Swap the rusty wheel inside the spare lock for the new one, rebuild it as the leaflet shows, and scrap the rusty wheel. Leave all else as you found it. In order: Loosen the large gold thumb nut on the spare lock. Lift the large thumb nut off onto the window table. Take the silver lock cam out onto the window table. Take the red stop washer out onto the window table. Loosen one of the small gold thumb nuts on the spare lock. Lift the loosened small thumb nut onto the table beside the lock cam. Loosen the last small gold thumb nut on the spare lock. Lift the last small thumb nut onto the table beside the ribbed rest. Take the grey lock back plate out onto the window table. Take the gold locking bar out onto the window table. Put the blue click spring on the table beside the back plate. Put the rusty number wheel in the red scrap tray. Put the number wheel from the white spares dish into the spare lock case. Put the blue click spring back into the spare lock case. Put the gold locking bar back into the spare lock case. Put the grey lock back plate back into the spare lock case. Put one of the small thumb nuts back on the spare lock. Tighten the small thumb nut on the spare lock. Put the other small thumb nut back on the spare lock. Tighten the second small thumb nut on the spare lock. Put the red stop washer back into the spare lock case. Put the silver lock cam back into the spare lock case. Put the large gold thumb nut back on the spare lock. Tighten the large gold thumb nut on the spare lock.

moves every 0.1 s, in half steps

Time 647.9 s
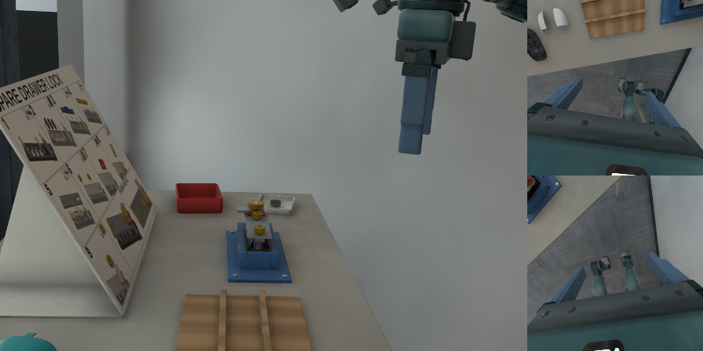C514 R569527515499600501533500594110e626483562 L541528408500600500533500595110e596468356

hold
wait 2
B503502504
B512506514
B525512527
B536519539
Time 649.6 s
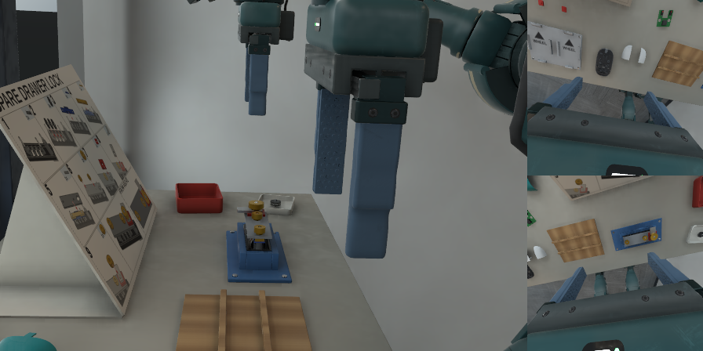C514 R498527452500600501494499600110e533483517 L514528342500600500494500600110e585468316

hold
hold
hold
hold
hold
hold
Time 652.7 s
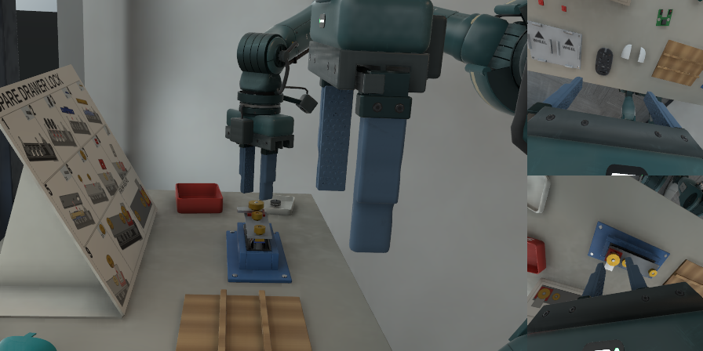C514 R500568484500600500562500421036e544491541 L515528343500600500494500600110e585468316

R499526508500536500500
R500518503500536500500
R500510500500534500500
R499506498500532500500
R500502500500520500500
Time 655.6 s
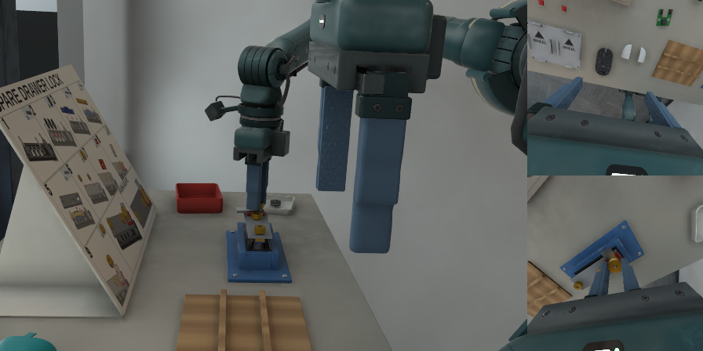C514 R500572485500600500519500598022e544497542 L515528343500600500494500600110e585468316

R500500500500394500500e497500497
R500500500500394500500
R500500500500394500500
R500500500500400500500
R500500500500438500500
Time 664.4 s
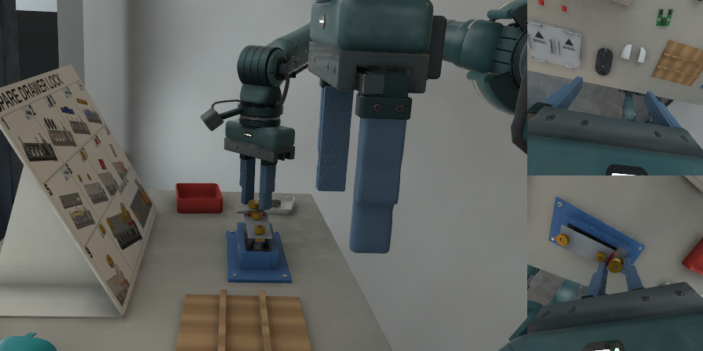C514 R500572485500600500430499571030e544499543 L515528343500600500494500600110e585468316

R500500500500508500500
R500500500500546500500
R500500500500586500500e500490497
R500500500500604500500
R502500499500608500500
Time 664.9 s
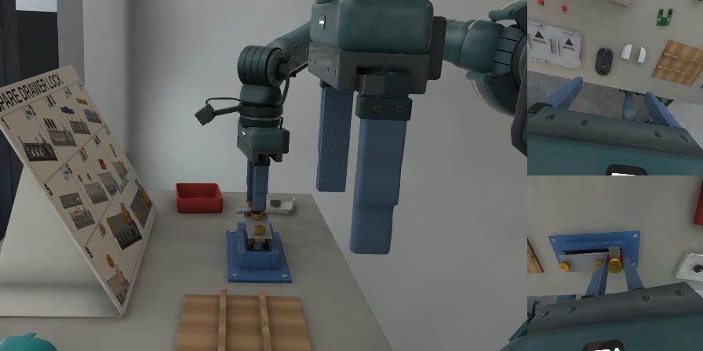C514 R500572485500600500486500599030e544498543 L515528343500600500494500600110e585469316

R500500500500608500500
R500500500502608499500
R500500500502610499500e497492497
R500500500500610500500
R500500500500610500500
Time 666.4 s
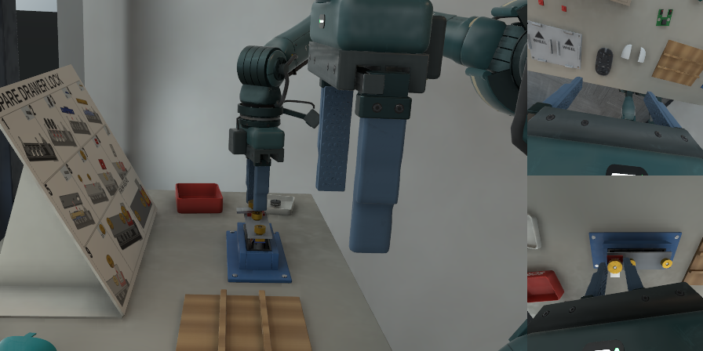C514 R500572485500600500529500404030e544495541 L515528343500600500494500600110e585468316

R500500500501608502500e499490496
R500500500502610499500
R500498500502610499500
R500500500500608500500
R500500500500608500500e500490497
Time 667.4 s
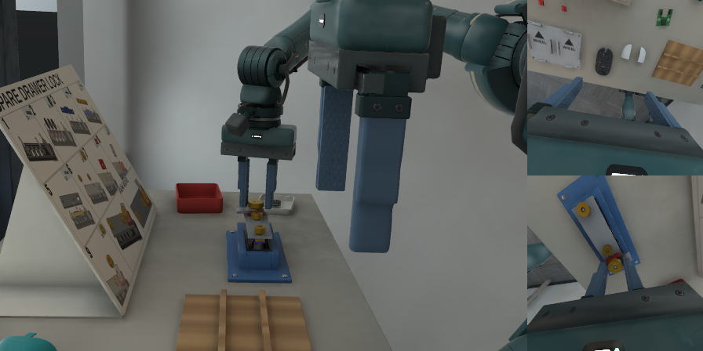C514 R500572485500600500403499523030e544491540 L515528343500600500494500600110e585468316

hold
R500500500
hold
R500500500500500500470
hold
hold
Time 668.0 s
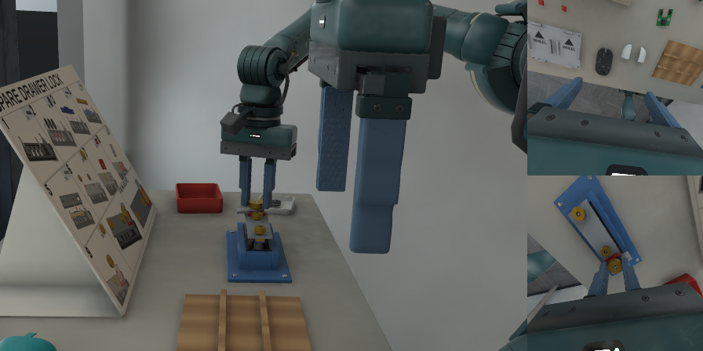C514 R500572485500600500404500527024e544490540 L515528343500600500494500600110e585468316

hold
R500500500500492500500
R500500500500454500500
R500500500500414500500
R500500500500394500500
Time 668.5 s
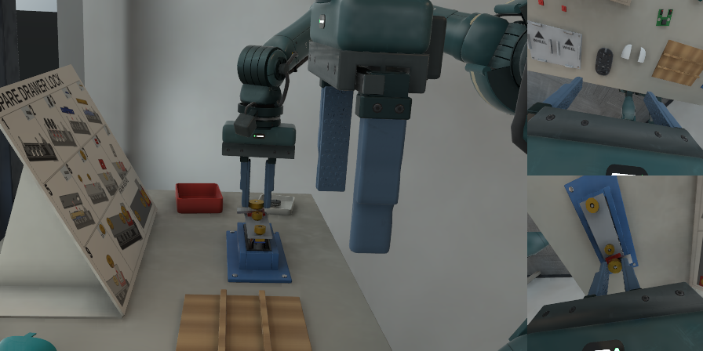C514 R500572485500600500400500493023e544491540 L515528343500600500494500600110e585468316

R500500500500392500500e500502500
R500500500500392500500
R500500500500390500500
R500500500500392500500
R500500500499392498500
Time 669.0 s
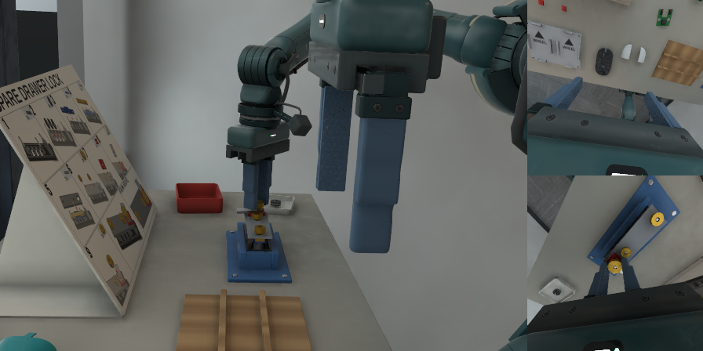C514 R500572485500600501454500411023e544493541 L515528343500600500494500600110e585468316

R500500500499390498500e500502500
R500500500500390500500
R500500500498392501500
R500500500499392498500
R500500500499392498500e501506504
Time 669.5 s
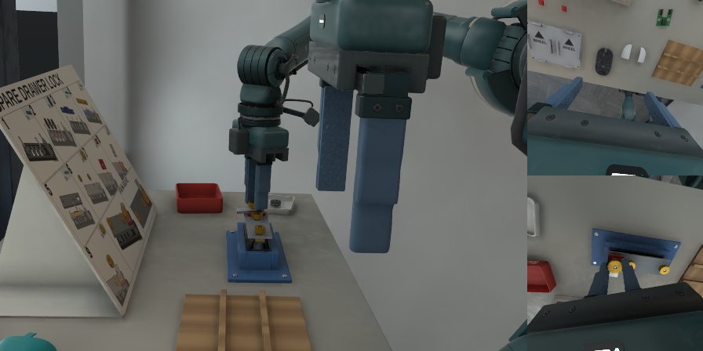C514 R500572485500600501552501415023e544495541 L515528343500600500494500600110e585468316

R500500500497390500500
R500500500498390501500
R500500500500392500500e500500500
R500500500499392498500
R500500500500390500500
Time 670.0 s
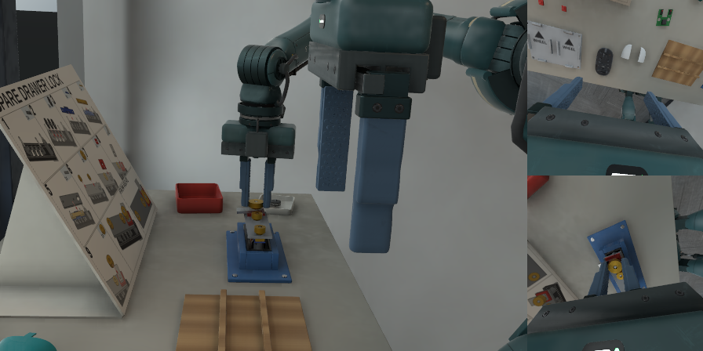C514 R500572485500600500600500501023e544496542 L515528343500600500494500600110e585468316

R500500500500392500500
R500500500500390500500e500502500
R500500500500390500500
R500500500500392500500
R500500500500392500500e499502498
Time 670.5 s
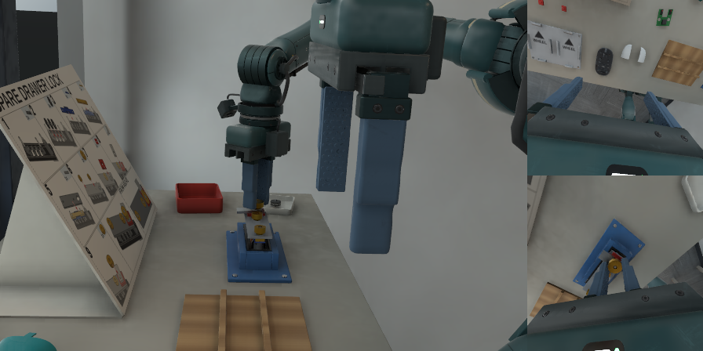C514 R500571485499600500559500581023e544498543 L515528343500600500494500600110e585468316

R500500500500390500500
R500500500500390500500
R500500500500392500500
R500500500500392500500e499500498
R500500500500398500500
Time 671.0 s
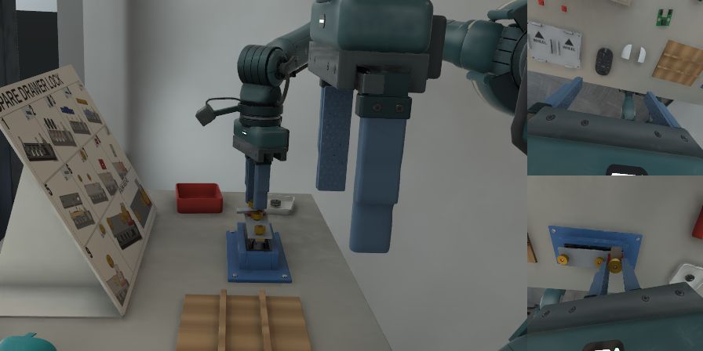C514 R500571485500600500453499588023e544499543 L515528343500600500494500600110e585468316

R500500500500436500500
R500500500500478500500
R500500500500496500500
hold
R500500500500500500510
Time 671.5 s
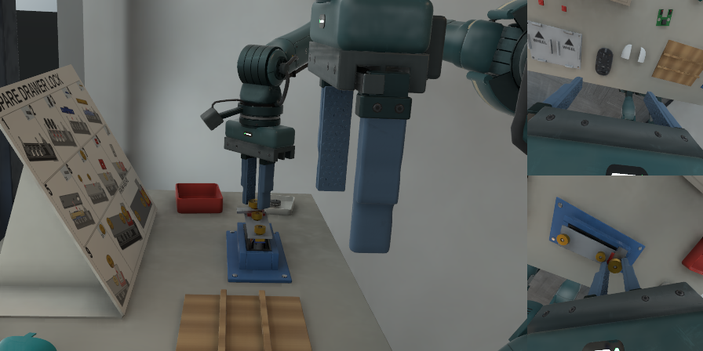C514 R500571485500600500429499571023e544499543 L515528343500600500494500600110e585468316

R500500500500500500506
hold
hold
R500500500500508500500
R500500500500546500500
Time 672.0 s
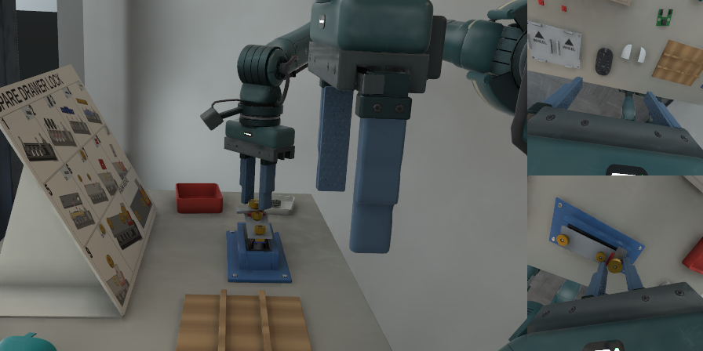C514 R500571485500600500430499571029e544499543 L515528343500600500494500600110e585468316

R500500500500586500500
R500500500500606500500e500494500
R500500500500608500500
R500500500500608500500
R500502500502608499500e499490496
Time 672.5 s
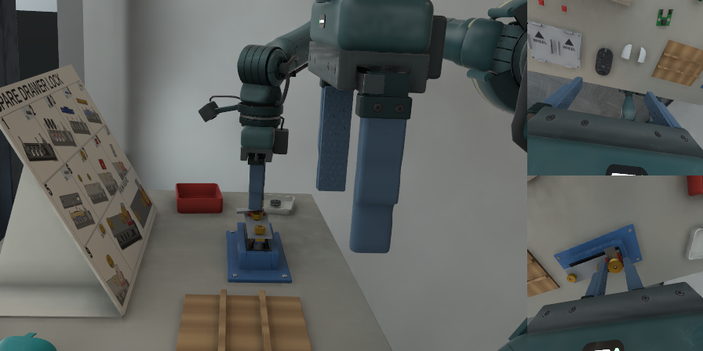C514 R500572485500600500517500599029e544499543 L515528343500600500494500600110e585468316

R500500500500610500500
R500498500500610500500
R500498500500610500500
R500500500500608500500
R500500500500608500500e500490497
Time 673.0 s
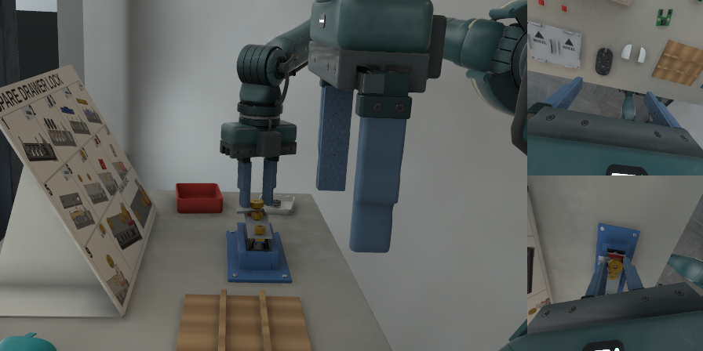C514 R500571485500600500593500536029e544497542 L515528343500600500494500600110e585468316

R500500500500610500500
R500500500500608500500
R500500500500608500500
R500500500502608499500
R500500500502608499500e499492498
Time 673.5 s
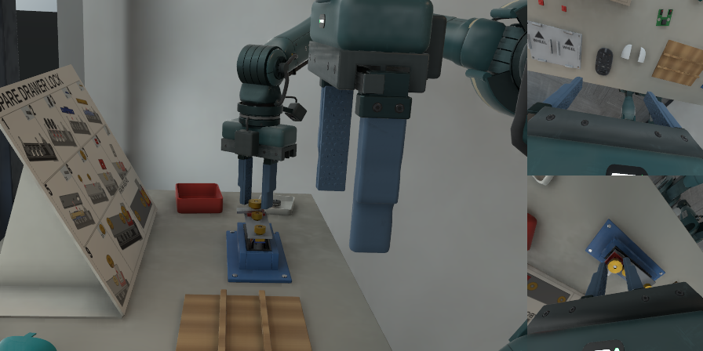C514 R500571485500600500579500439029e544496542 L515528343500600500494500600110e585468316

R500502500501608502500
R500500500501610502500
R502500499500608500500e500492497
R500500500500608500500
R500500500500608500500
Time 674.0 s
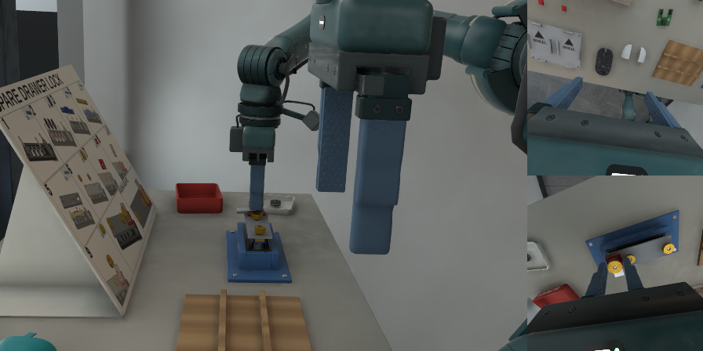C514 R500571485500600500489500401029e544494541 L515528343500600500494500600110e585468316

R500500500500610500500e499490496
R500500500502610499500
R500500500502608499500
R500500500500608500500
R500500500501610502500
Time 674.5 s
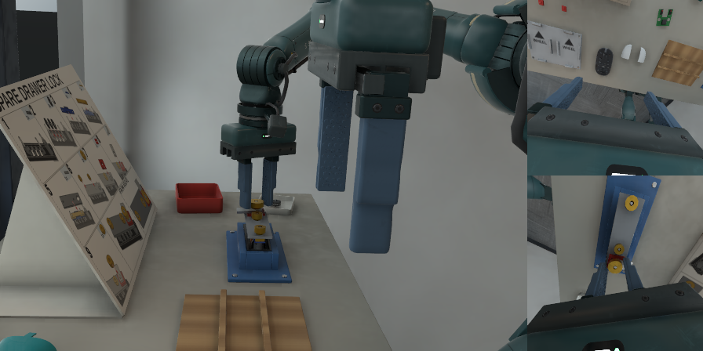C514 R500572485500600500409500458029e544492540 L515528343500600500494500600110e585468316

R500500500500610500500e499490496
R500500500500602500500
R500500500500564500500
R500500500
hold
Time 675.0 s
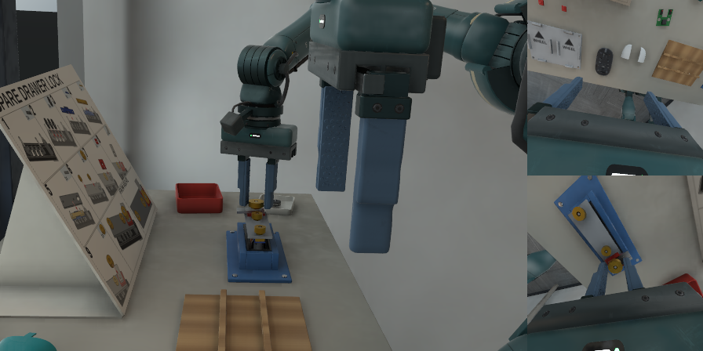C514 R500572485500600500404500527029e544491540 L515528343500600500494500600110e585468316

hold
R500500500500500500471
hold
hold
hold
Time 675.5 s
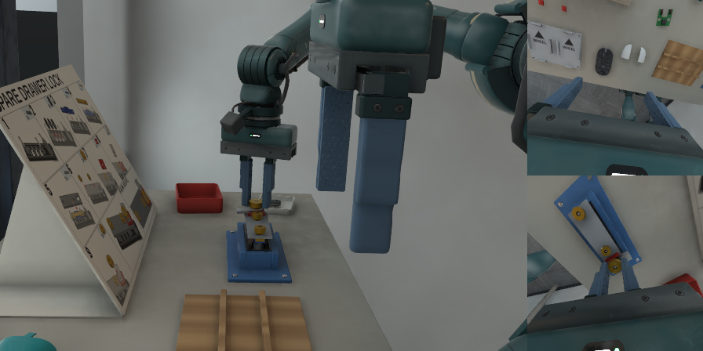C514 R500572485500600500404500527022e544491540 L515528343500600500494500600110e585468316

R500500500500474500500
R500500500500432500500
R500498500500402500500e500502500
R500500500500392500500
R500500500500392500500
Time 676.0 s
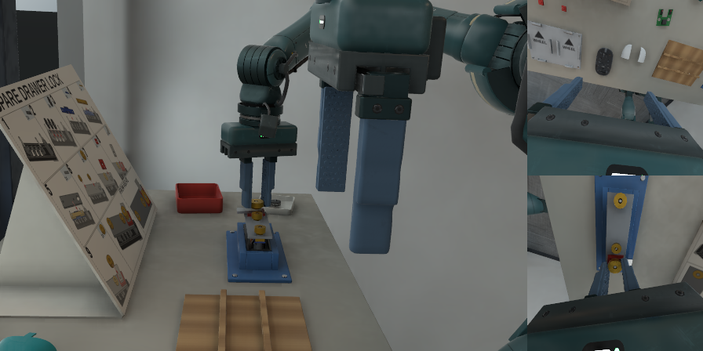C514 R500572485500600500407500463022e544492540 L515528343500600500494500600110e585468316

R500500500500392500500
R500498500500392500500e500502500
R500498500500390500500
R500498500500390500500
R500500500499390498500
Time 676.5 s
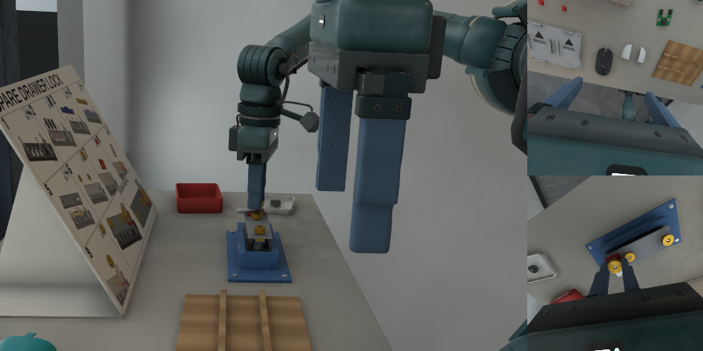C514 R500571485500600501494501400022e544494541 L515528343500600500494500600110e585468316

R500500500499392498500e501506504
R500500500500392500500
R500500500498392501500
R502500499499390498500e501502502
R502498499499390498500
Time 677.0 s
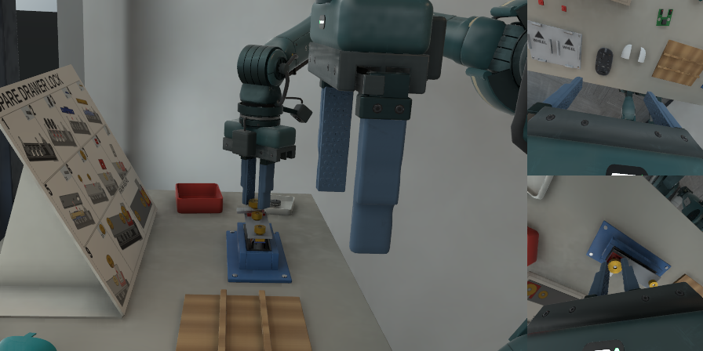C514 R500571485500600501582501443022e544495542 L515528343500600500494500600110e585468316

R500500500499392498500
R500500500500392500500
R500500500500390500500e500500500
R500500500499392498500
R500500500499392498500
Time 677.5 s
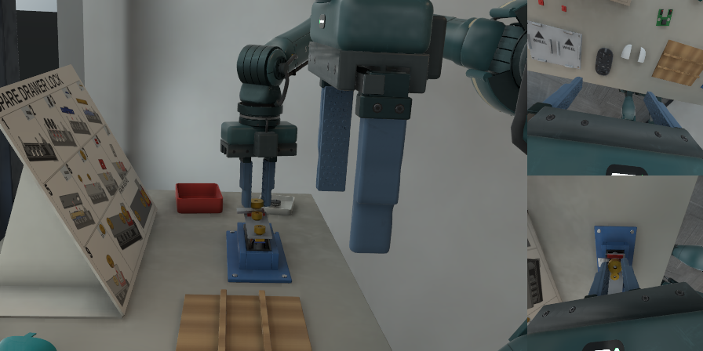C514 R500571485500600501595500531022e544497542 L515528343500600500494500600110e585468316

R500500500500390500500
R500500500500392500500e501500502
R500500500500392500500
R500500500500390500500
R501500502500392500500
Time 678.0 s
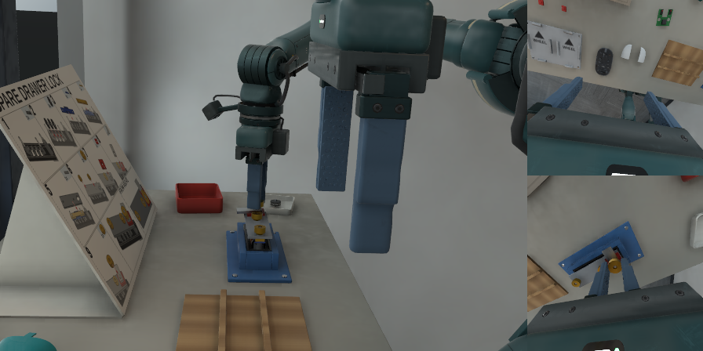C514 R500571485499600500512500599022e544498543 L515528343500600500494500600110e585468316

R501498502500392500500e500500500
R500498500500390500500
R500500500500390500500
R500500500500416500500
R500500500502460499500
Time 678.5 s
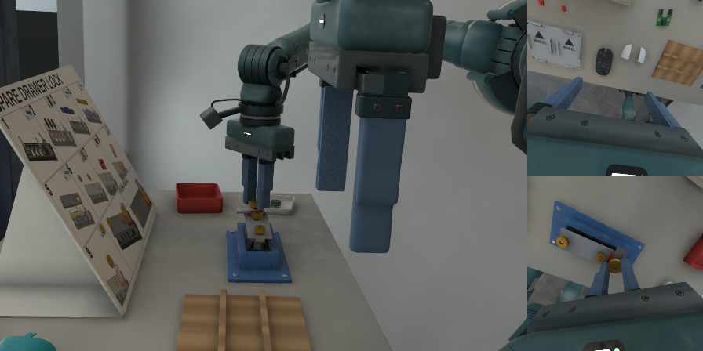C514 R500571485499600500433500574022e545500543 L515528343500600500494500600110e585468316

hold
R500500500500498500500
R500500500500500500500
hold
R500500500500500500510
R500500500500500500508
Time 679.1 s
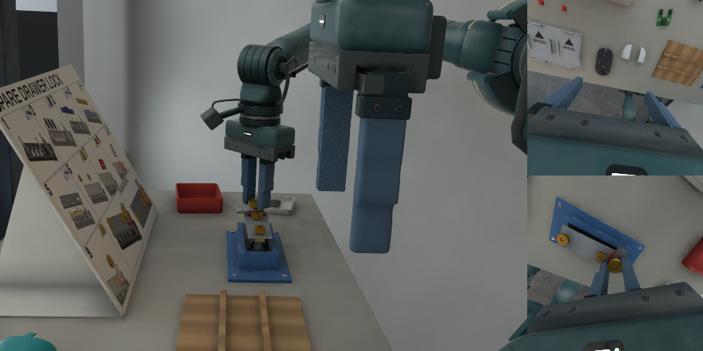C514 R500571485500600500429500571024e544500543 L515528343500600500494500600110e585468316

hold
hold
R500500500500524500500e500494500
R500500500500568500500
R500498500500598500500
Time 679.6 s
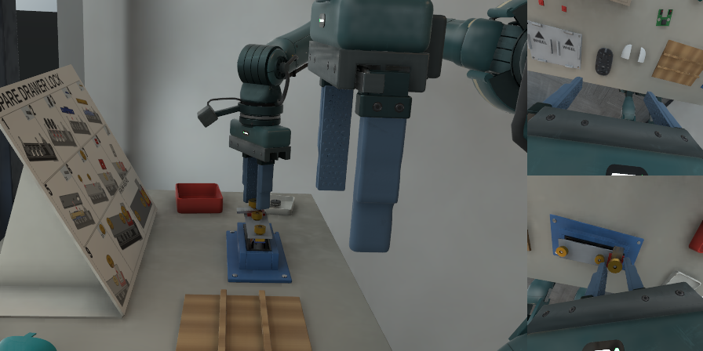C514 R500571485500600500457500590030e544499543 L515528343500600500494500600110e585468316

R500500500500608500500e499492496
R500500500500610500500
R502500499502608499500
R500500500502608499500
R500500500500608500500
